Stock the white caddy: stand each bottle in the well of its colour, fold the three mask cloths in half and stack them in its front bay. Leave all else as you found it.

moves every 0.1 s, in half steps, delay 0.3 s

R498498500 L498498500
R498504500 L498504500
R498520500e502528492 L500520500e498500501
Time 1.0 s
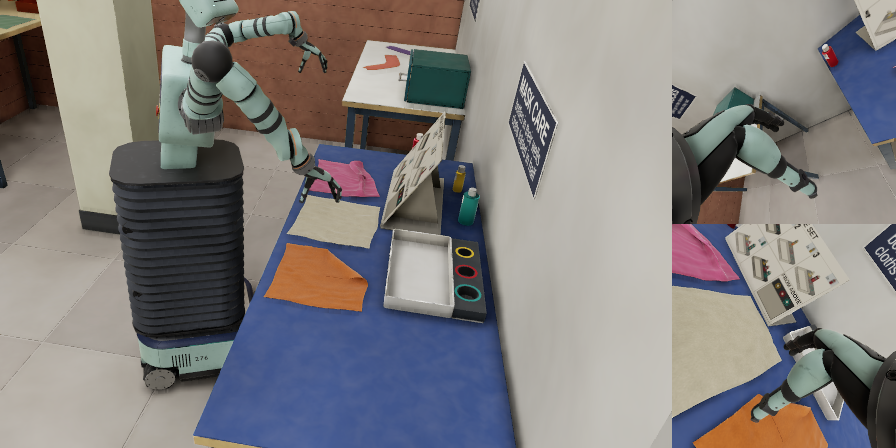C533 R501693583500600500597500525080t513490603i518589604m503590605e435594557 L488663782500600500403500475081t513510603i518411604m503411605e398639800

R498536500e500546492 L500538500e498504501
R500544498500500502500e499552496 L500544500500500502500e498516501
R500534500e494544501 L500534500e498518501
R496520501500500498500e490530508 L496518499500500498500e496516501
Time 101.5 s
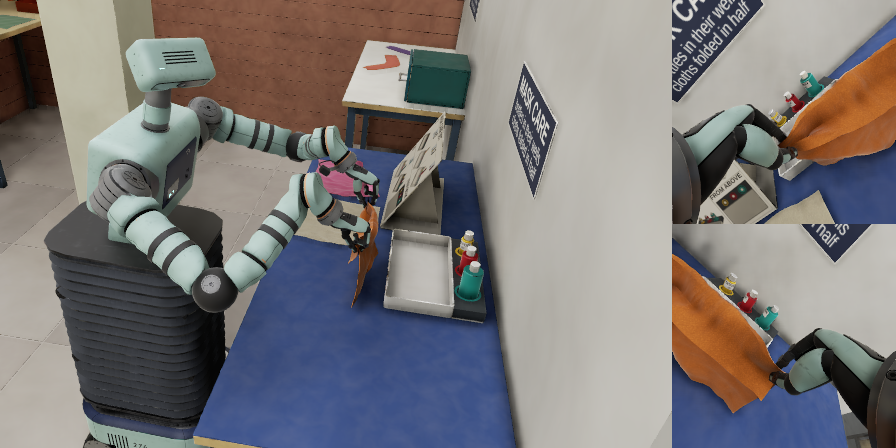C533 R525688512517598507598484486000t514531603i517543604m506538553e448683465 L533688565514598488402516515000t513467603i514454604m505462552e482680639

R438552510504500519500e477528493 L438550510504500519500
R436548510502500519500e477526493 L436548510504500519500
R437544508502500519500e478520491 L436546510504500519500
R439540508504500519500 L438542510504500519500
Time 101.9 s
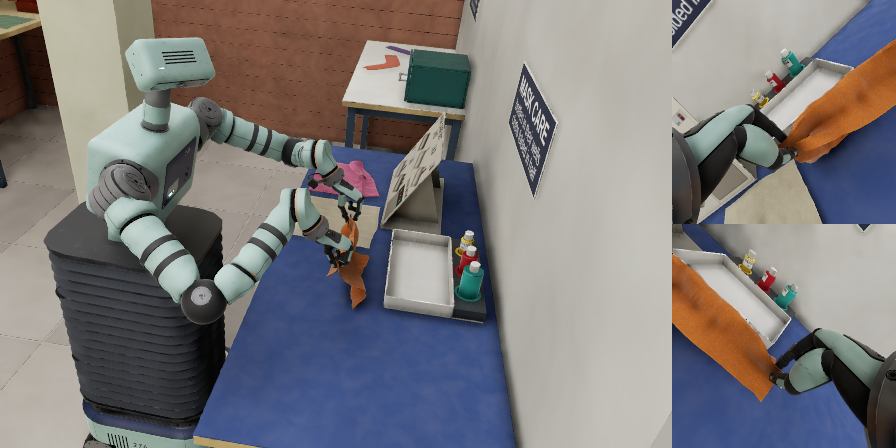C533 R513701514504599509599497485000t514531603i517543604m506538553e443689462 L521701567502599489401504515000t513467603i514454604m505462552e478687642

R440538509502500519500 L440538509502500519500
R449536509501500515500 L449536507501500515500
R457536507 L457536507
R470534503500500498500 L470534505500500498500e478532505
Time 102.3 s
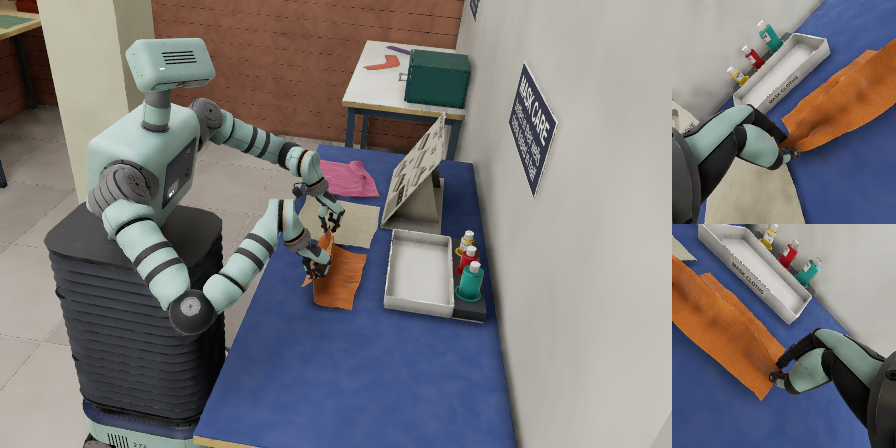C533 R499712516490599512598511485000t514531603i517543604m506538553e437694459 L507712570488599492402489515000t513467603i514454604m505462552e475691646

R481532504499500494500 L481530504499502494500e474534504
R491526502498500489500 L491526502498500489500
R498520501497500487500 L498520500499500487500
R500514500498500489500 L500514500498500489500
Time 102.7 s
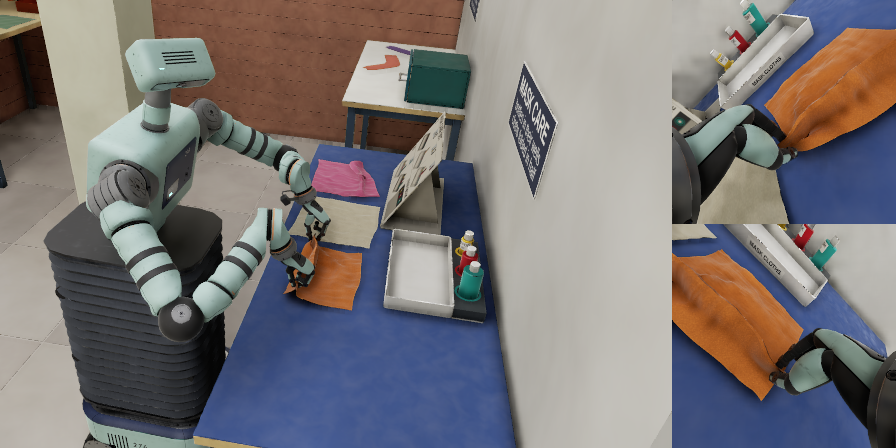C533 R490720517486598512598516485000t514531603i517543604m506538553e432698458 L498721571483598492402484515000t513467603i514454604m505462552e471696648

R500508500500500492500 L500508500500500492500
hold
hold
hold
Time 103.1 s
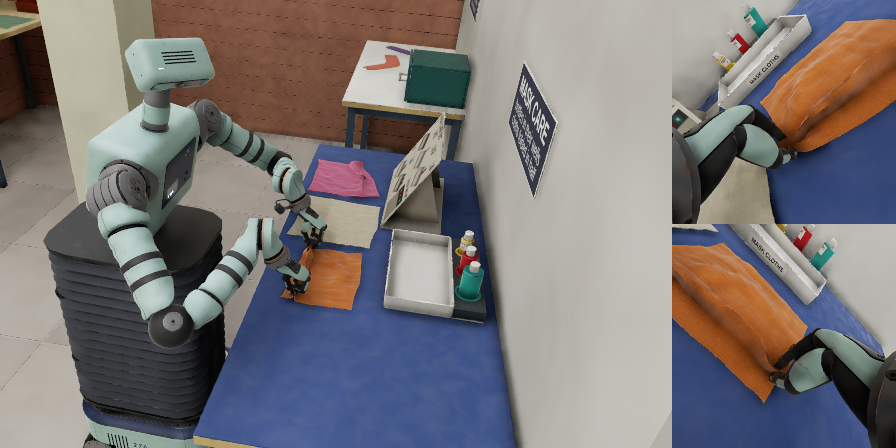C533 R489726517493599511599508485000t514531603i517543604m506538553e427703458 L497726571491599491401492515000t513467603i514454604m505462552e466701650

Rt500511496i499490495 Lt501488496i502511496m500500501
Rt500505498i499496498m500499503 Lt501495498i501504498m500500502
Rt500497501i498507501m500499507 Lt500504501i500495501m500500505
Rt500493502i498511502m500499508 L498498501t500508501i499491501m500501508
Rt500492502i498512502 Lt500509501i499491501
